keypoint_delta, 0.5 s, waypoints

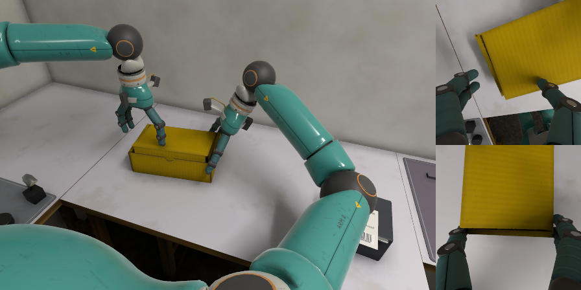R -2 474 581, -42 91 4, 9 0 100, 126, tips 0 -77 144, 12 79 144, -12 81 143. L -182 432 592, 2 100 2, 85 -1 -53, 100, tips 0 59 146, 12 -58 147, -12 -58 146. Base. Camera 537, 1 62 78, 100 -2 0

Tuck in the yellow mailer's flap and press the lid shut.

R512475501499501499499501499t500492496i500502499m500501500 L502526499493500499501499494t500501499i500500500m500500500 B500500500
